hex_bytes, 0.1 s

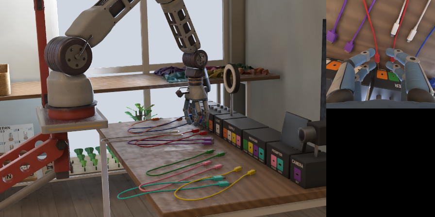R 118 470 2033, 1 100 1, -54 -1 84, 24, tips 19 -20 147, 18 20 147, -18 20 147, -18 -20 147. Base. Camera 527, -1 20 98, 100 3 0

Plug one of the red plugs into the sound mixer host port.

8027EF83C800800800CFF800800800800800800800800800800800800800800800
